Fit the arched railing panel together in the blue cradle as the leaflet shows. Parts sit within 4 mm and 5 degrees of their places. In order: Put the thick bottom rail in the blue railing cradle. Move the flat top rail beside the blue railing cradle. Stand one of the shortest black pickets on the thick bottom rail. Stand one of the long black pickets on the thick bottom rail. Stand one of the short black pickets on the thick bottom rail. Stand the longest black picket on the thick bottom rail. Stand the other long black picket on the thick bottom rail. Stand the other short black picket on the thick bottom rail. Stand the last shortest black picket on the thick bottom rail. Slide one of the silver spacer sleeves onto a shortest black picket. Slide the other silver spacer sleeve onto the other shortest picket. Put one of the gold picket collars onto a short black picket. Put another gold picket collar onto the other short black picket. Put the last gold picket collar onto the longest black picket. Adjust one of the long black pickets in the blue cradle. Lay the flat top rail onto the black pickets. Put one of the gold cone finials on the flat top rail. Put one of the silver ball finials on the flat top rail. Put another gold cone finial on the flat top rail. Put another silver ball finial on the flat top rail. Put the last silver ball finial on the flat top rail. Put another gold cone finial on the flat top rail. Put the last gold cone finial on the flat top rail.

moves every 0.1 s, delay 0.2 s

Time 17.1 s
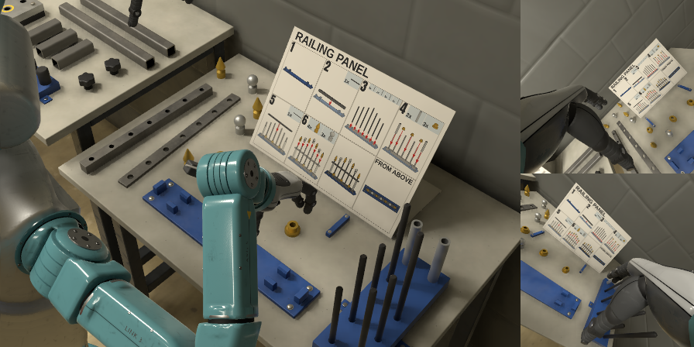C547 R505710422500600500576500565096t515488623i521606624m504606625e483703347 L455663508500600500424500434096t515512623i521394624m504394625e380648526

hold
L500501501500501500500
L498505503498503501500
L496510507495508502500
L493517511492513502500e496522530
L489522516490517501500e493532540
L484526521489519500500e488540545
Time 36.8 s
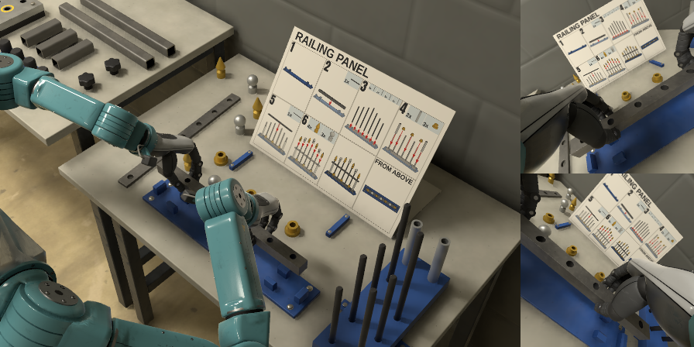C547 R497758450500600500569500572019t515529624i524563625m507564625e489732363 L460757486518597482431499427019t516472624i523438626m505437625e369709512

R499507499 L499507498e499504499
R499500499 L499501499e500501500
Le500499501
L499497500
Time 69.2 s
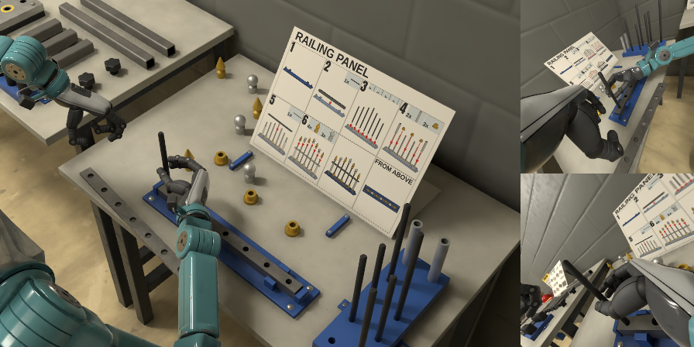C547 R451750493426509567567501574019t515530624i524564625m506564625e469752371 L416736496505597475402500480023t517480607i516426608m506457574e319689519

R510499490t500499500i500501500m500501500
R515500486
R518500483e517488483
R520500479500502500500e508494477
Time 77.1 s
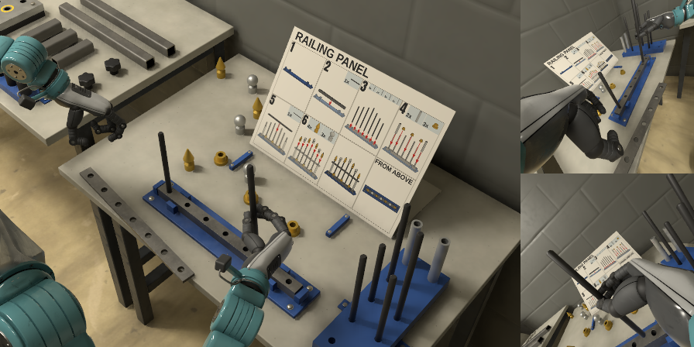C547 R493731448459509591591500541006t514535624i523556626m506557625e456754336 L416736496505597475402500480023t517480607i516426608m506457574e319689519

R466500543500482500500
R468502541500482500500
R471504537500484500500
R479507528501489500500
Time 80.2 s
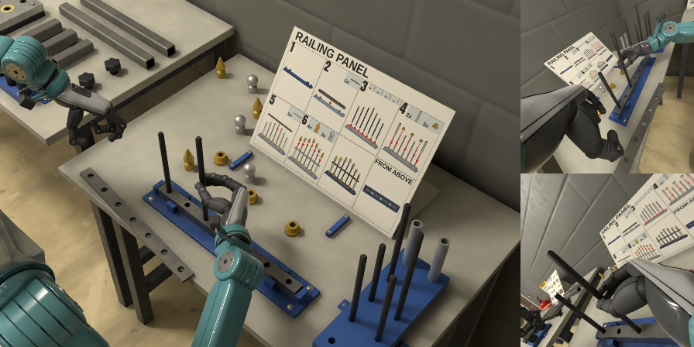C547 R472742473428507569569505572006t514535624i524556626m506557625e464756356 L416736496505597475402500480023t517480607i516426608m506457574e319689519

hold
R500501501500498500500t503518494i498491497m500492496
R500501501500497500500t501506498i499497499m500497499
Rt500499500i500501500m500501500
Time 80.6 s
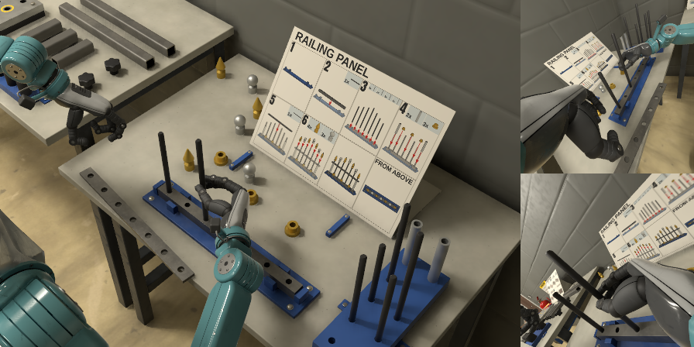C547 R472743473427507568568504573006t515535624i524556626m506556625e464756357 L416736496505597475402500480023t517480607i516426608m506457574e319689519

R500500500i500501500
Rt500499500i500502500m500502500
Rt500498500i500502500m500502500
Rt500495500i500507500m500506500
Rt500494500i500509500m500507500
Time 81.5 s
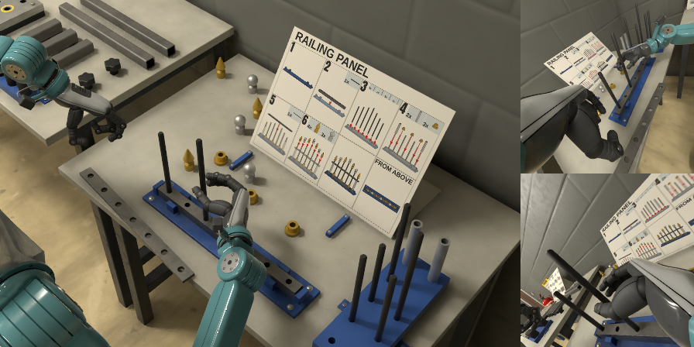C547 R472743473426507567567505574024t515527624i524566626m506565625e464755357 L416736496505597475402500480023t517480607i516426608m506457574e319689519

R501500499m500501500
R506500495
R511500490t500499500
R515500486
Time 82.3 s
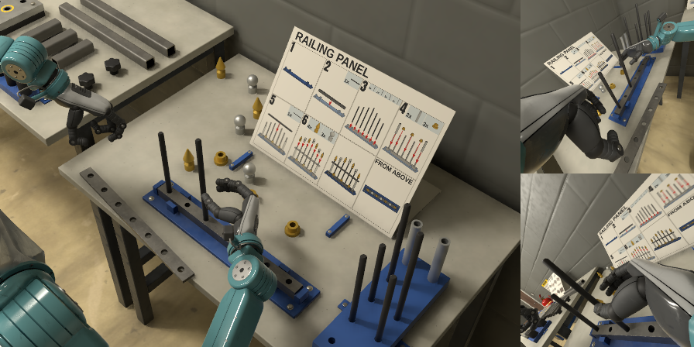C547 R477743467426507567567505574026t515527624i524567626m506567625e465754354 L416736496505597475402500480023t517480606i516426608m506457574e319689519

R528500467500516500500
R528500465500518500500
R529499465501518499500
R529499463501518499500
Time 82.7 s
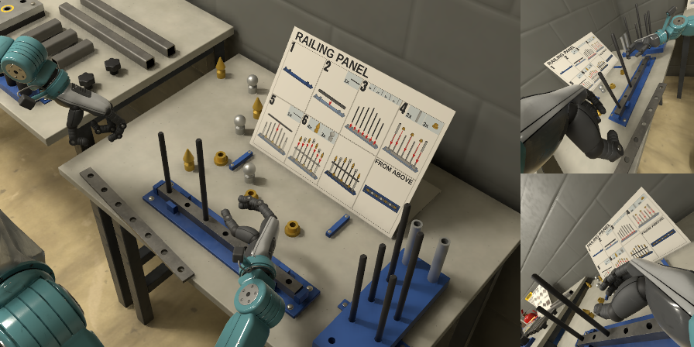C547 R490743454441508580581504559026t515526624i524567626m506567625e462752338 L416736496505597475402500480023t517480607i516426608m506457574e319689519

R530499462500519500500
R530499461500519500500
R531499460501518499500
R531499459500518499500
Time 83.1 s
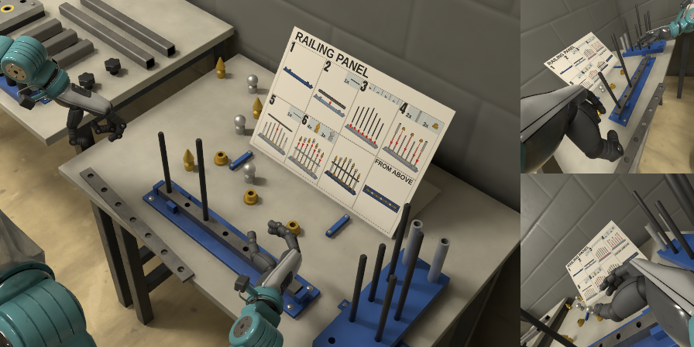C547 R504743439465509593594503535026t515526624i524567626m506567625e455749326 L416736496505597475402500480023t517480607i516426608m506457574e319689519

R531499459500519499500
R531499460500519500500
R532500460500519500500
R533501461500519500500
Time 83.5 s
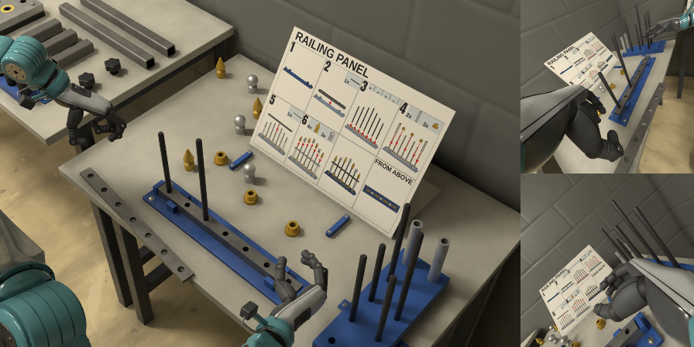C547 R517742422491509599600502509026t515526624i524567626m506567625e445751322 L416736496505597475402500480023t517480607i516426608m506457574e319689519

R533502462500519499500
R533503464500519499500
R532504466500518500500
R531504471500517500500
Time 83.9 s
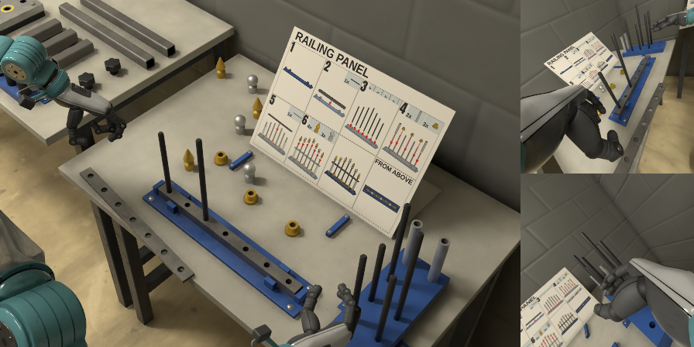C547 R532742405518509598598501482026t515526624i524567626m506567625e438756328 L416736496505597475402500480023t517480607i516426608m506457574e319689519

R528504478500515500500
R521503489500511500500
R515502500500507500500
R511501510
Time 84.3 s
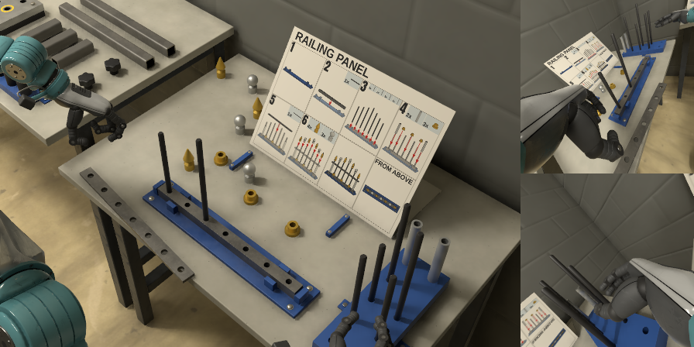C547 R545744394539509592592501461026t515526624i524567626m506567625e437761339 L416736496505597475402500480023t517480607i516426608m506457574e319689519

R510500518
R509500520
R508500517
R504500510
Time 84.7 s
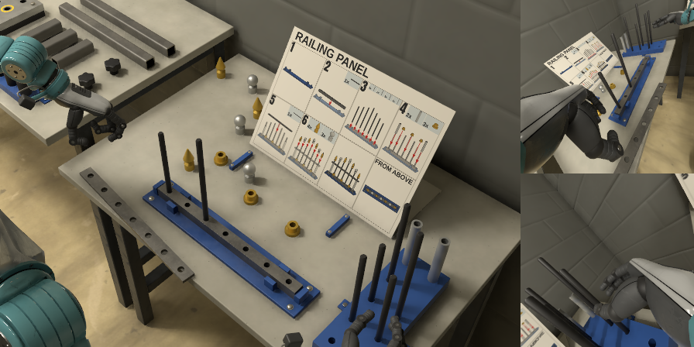C547 R550744398543508590590500457026t515526624i524567626m506567625e441763348 L416736496505597475402500480023t517480607i516426608m506457574e319689519

hold
hold
hold
Rt500501500i500498500m500499500
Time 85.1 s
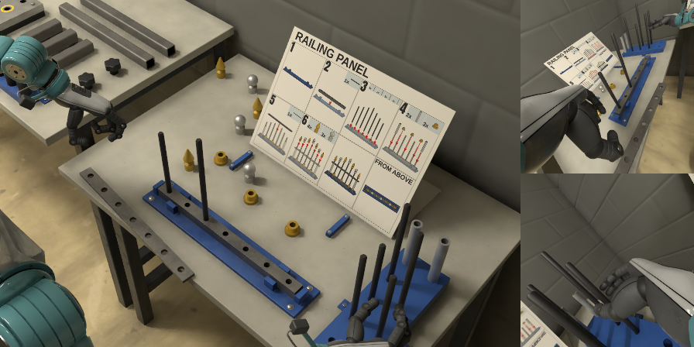C547 R551744402543509590590500457026t515526624i524567626m506567625e442763351 L416736496505597475402500480023t517480607i516426608m506457574e319689519

Rt500506500i500494500m500495500
Ri500494500
Rt500505500i500494500m500495500
Rt500505500i500494500m500495500
Rt500505500i500494500m500495500
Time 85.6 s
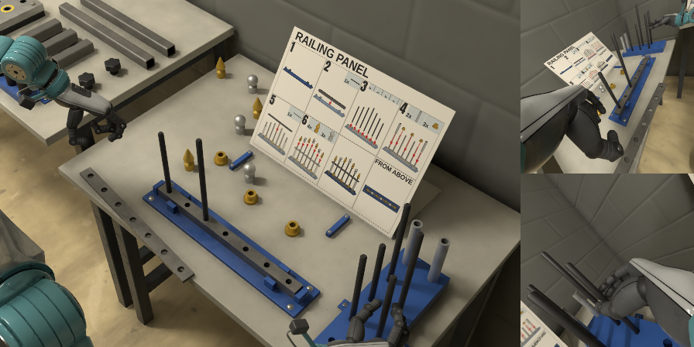C547 R551744402543509590590500457016t515531624i524561626m506563625e442763351 L416736496505597475402500480023t517480607i516426608m506457574e319689519

Rt500505500i500493500m500495500
Rt500500499i499499499m500494500
Rt501508497i498495497m500497498
Rt502518494i498492496m499495496
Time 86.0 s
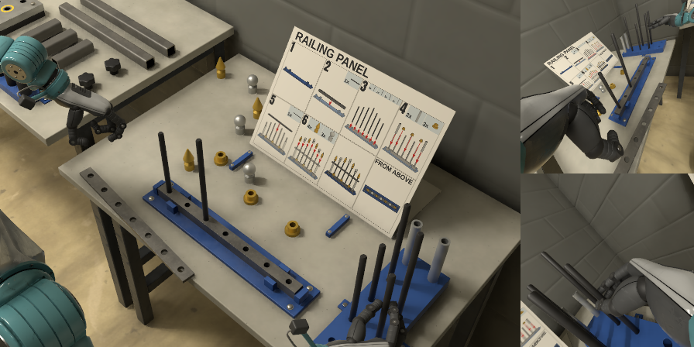C547 R551744402543509590590500457009t515533625i525556627m506557626e442763351 L416736496505597475402500480023t517480607i516426608m506457574e319689519

Rt503526490i498489496m499492495
Rt503525490i498488496m499491495
Ri497487495
Rm500490495
hold
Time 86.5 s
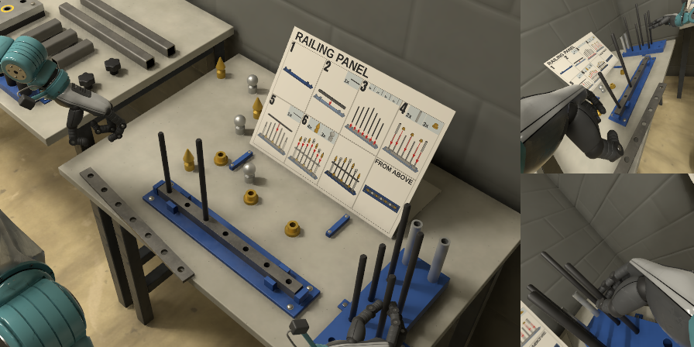C547 R551744402543509590590501457006t515535624i524556626m507557625e442763351 L416736496505597475402500480023t517480607i516426608m506457574e319689519

hold
R500490500
R500479500
R500471500
R500468500
R500465503500501499500
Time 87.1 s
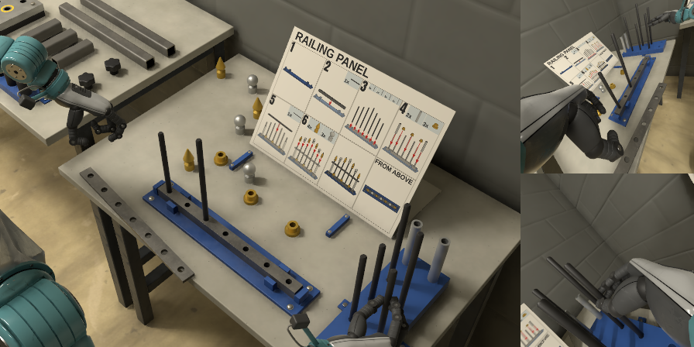C547 R551737402543509590590501457006t515535624i524556626m507557625e444763353 L416736496505597475402500480023t517480607i516426608m506457574e319689519

R498462507500502499500
R496456512500504500500e519496521
R495449515500505500500e525492521
R495446517500505500500e529489527
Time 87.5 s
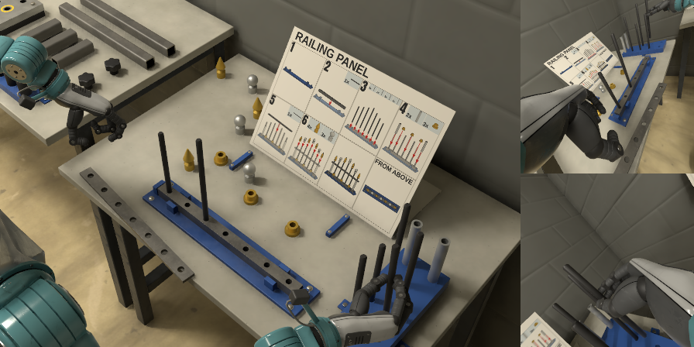C547 R551724403545509589589500455006t515535624i524556626m507557625e448762357 L417736496505597475402500480023t517480607i516426608m506457574e319689519

R495446518500505500500e530485533
R494447519500506500500e531481536
R492447519500506500500
R487450521500505500500
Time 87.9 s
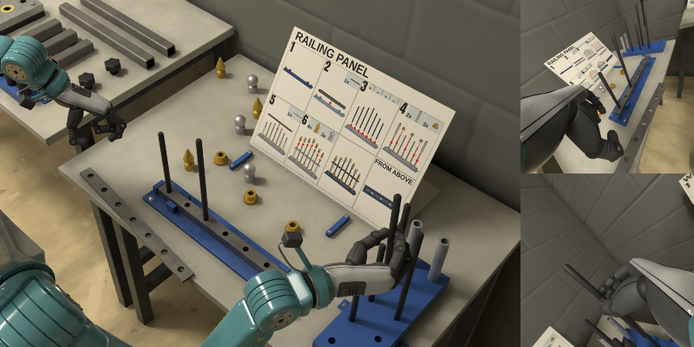C547 R549699412553509584585500447006t514535624i524556626m507557625e463756372 L417736496505597475402500480023t517480607i516426608m506457574e319689519

R481453523500504499500
R473458525500503499500e519475527
R467463526500503500500e518476520
R462470526e512478521
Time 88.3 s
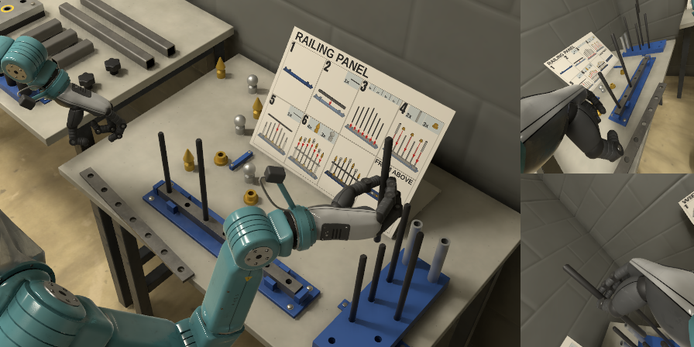C547 R542679421558509581581500441006t514535624i524556626m507557625e472746387 L416736496505597475402500480023t517480607i516426608m506457574e319689519

R457476527e510479518
R454482527e505482520
R453486526e498485525
R452491526e491487529
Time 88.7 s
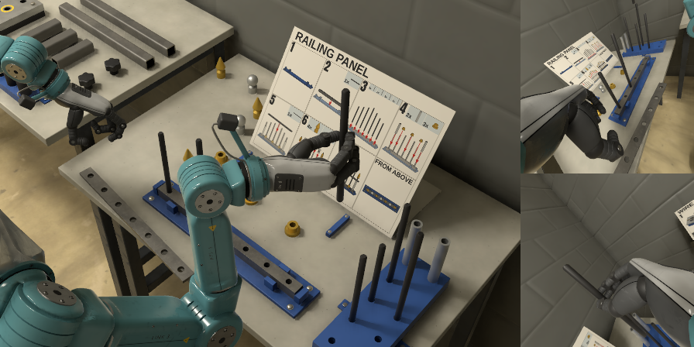C547 R524669432560509579580500440006t514536624i524556626m507557625e477737395 L416736496505597475402500480023t517480607i516426608m506457574e319689519

R450494525e487489529
R450497525500498500500e484491528
R450499525500497500500e482492527
R451502525e477494526
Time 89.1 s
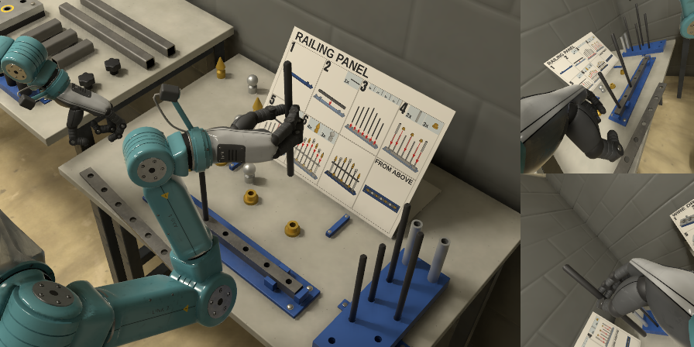C547 R506666441560508580580500440006t514536624i524556626m507557625e474733404 L416736496505597475402500480023t517480607i516426608m506457574e319689519

R451505525499498500500e468499526
R451508526499498500500e461504523
R452512527e460508518
R455517528500498500500
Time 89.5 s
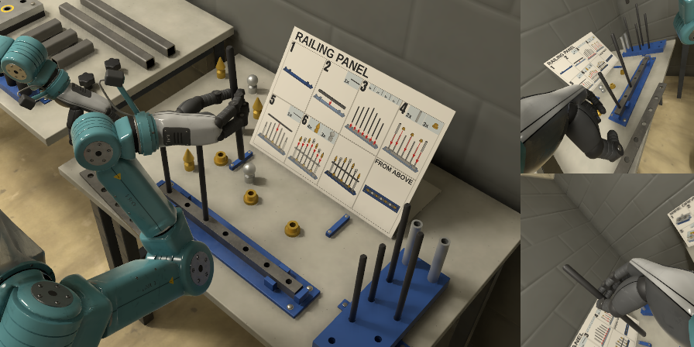C547 R483668453558509581582500442006t514535624i524556626m507557625e460732417 L416736496505597475402500480023t517480607i516426608m506457574e319689519

R459524528
R464531527
R469537526500500500500t505523491i497488495e484517492
R478543524e494517487
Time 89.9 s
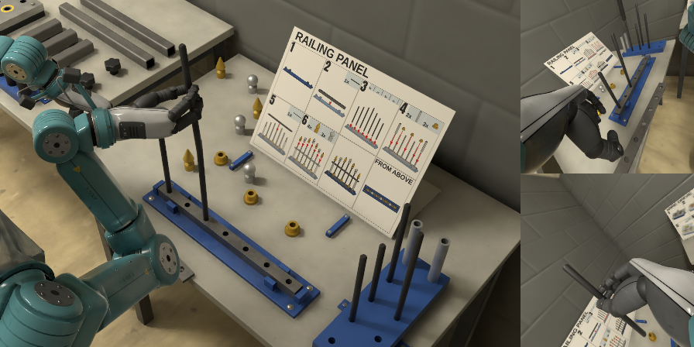C547 R466678465557508582582500443006t514535624i524556626m507557625e446737419 L416736496505597475402500480023t517480607i516426608m506457574e319689519

R487548522500501500500e500517484
R494551519500501501500e504515482
R498552517500501501500e507513483
R500553516499502500500e508510484
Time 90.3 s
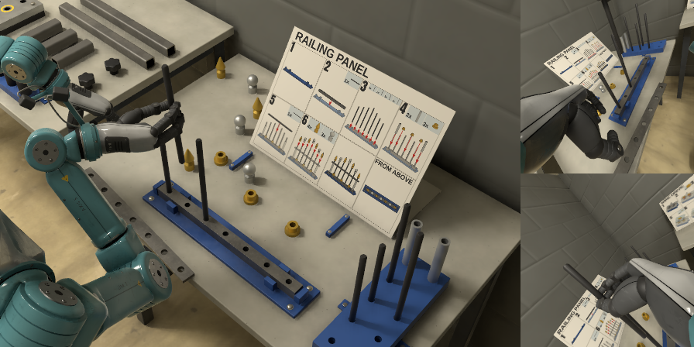C547 R459697474558508581581500442006t515535624i524556626m507557625e446744413 L416736496505597475402500480023t517480607i516426608m506457574e319689519

R500554516e506508487
R500552514500501501500e505506490
R500550511500501501500e504504493
R500540508e501503495
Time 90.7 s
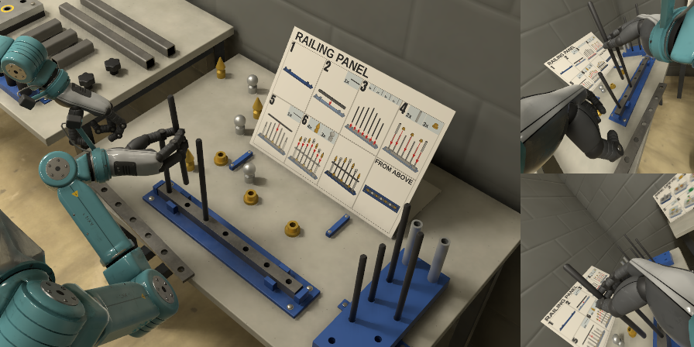C547 R459720480560508579580500440006t515535624i524556626m507557625e448748407 L416736496505597475402500479023t517480607i516426608m506457574e319689519

R500528504e501502496
R500514501e501501499
R500505500e501500500
hold
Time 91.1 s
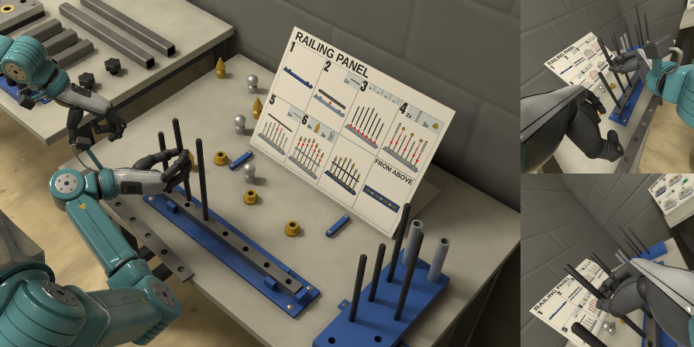C547 R459733483561508579579500439006t515535624i524556626m507557625e449749405 L416736496505597475402500480023t517480607i516426608m506457574e319689519

hold
hold
hold
R500502499501500502500
R500504499503500504500
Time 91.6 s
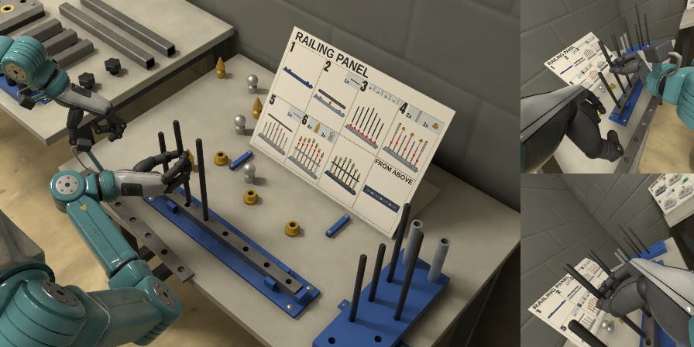C547 R459733483561509579579500439006t515535624i524556626m507557625e449749405 L416736496505597475402500480023t517480607i516426608m506457574e319689519

R500504499
hold
hold
hold
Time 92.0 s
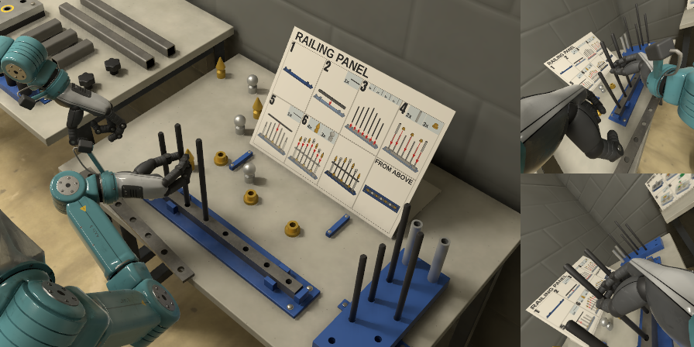C547 R459734482560509579579504439006t515535624i524556626m507557625e448750405 L416736496505597475402500480023t517480607i516426608m506457574e319689519

R499500500
R499502500
R499505500e501499501
R500507500e503498501
Re503498501
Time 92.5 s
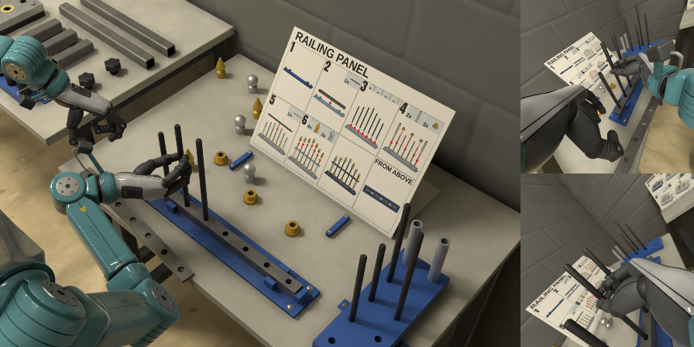C547 R459735482560509579579504439006t515535624i524556626m507557625e448750404 L416736496505597475402500480023t517480607i516426608m506457574e319689519

R500502500499500500500
R500500500
hold
hold
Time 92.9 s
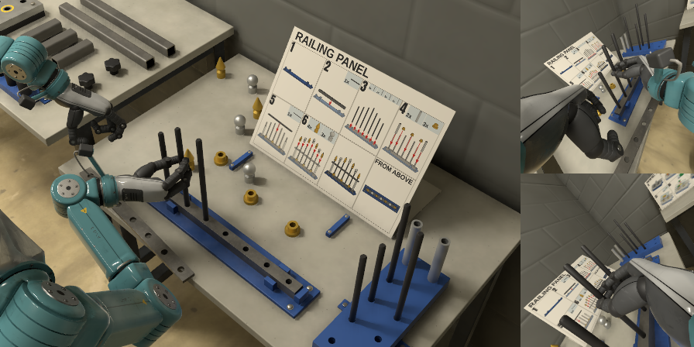C547 R459737482560509579579504439006t515535624i524556626m507557625e449750404 L416736496505597475402500480023t517480607i516426608m506457574e319689519

R500505500
R501511500t504523491i498489496m498489495
R501513500
R500511500
R499507500
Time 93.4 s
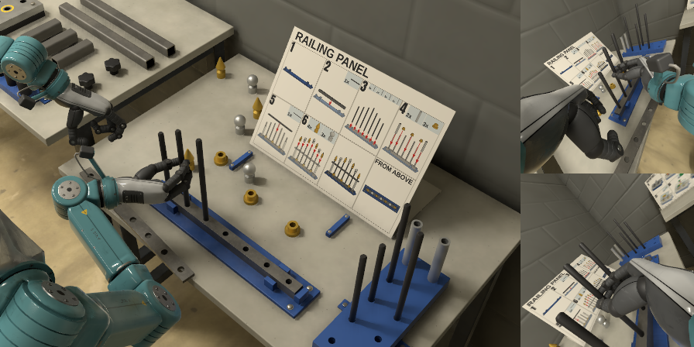C547 R459740482560509579579504439006t515535624i524556626m506557625e449751403 L416736496505597475402500480023t517480607i516426608m506457574e319689519

hold
R500501500500500501500
hold
hold
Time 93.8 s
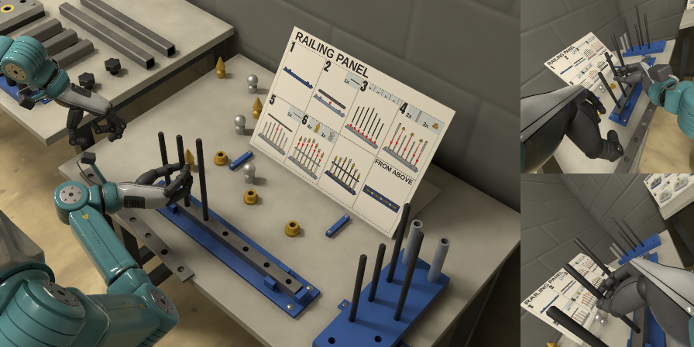C547 R459742482560509579579504439006t515535624i524556626m506557625e448751403 L416736496505597475402500480023t517480607i516426608m506457574e319689519

R500501499500499500500t502512496i499494498m500495497
R501501499500498500500t500501500i499500500m500499500
R501501500500498500500t500499500i500501500m500501500
Rt500499500i500502500m500502500
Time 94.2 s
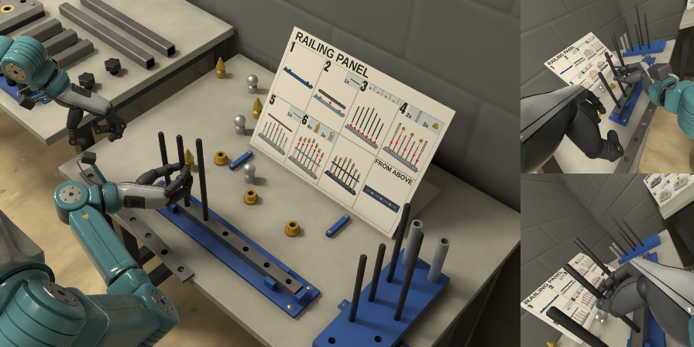C547 R459742482559509580580504440007t515535624i525556626m506557625e449751402 L416736496505597475402500480023t517480606i516426608m506457574e319689519

R500500500t500499500i500502500m500502500
Rt500498500i500503500m500503500
Rt500493500i500508500m500507500
Rt500495500
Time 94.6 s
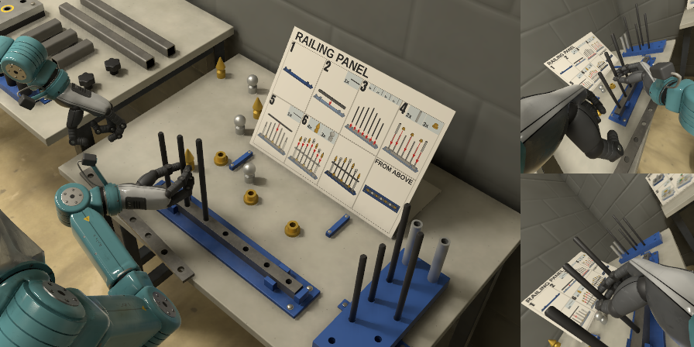C547 R459742482558509581581504441011t515533625i525559626m506560625e449751402 L416736496505597475402500480023t517480607i516426608m506457574e319689519

hold
Ri499501499
hold
R498500499t500499500i500501500
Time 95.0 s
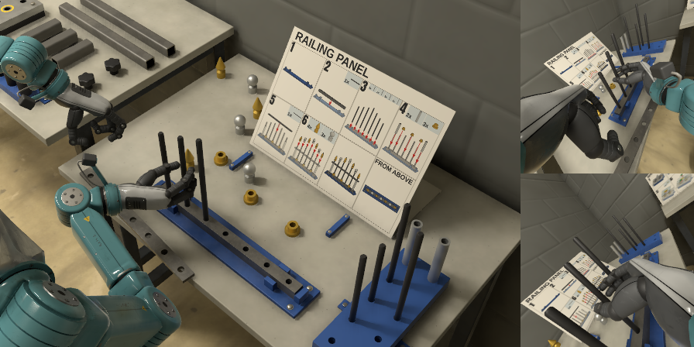C547 R459742482558509581581504441024t515528625i525566626m506566625e449751402 L416736496505597475402500480023t517480607i516426608m506457574e319689519

R495500494i500501500e495505495
R491500488e491509490
R487500483e490511488
R487499480m501500500e490511486
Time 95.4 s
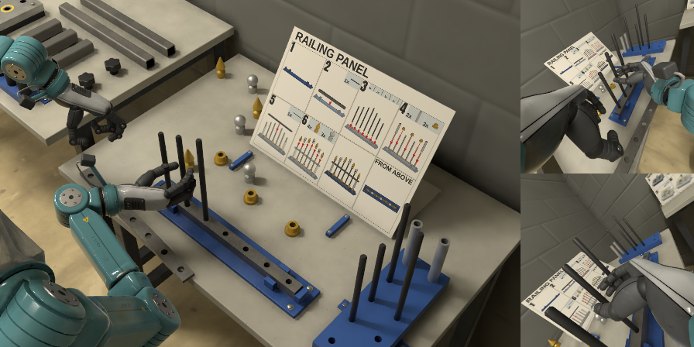C547 R458742481558509581581504441025t515527625i524567625m506566625e448752401 L416736496505597475402500480023t517480607i516426608m506457574e319689519

R491495481e490511485
R498487481e490510484
R509474481e491509483
R520464481e490508483
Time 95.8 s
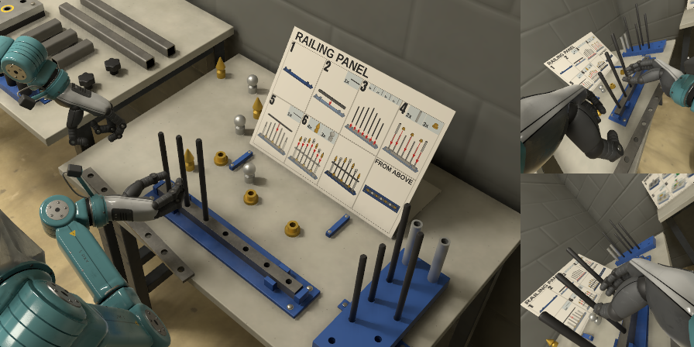C547 R453741474558509581581504441025t515527625i524567625m507566625e444757395 L416736496505597475402500480023t517480607i516426608m506457574e319689519

R528457483e489507487
R532455485e497502497
R534454487
R535454488
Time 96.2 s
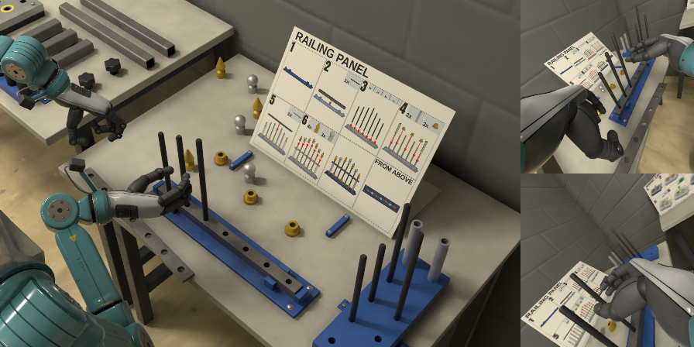C547 R460727466558510581581505441025t515527625i524567625m507566625e440760389 L416736496505597475402500480023t517480607i516426608m506457574e319689519

R535454489
R535455489500500499500e524485517
R535456487e527483517
R536457485500499499500e528482515
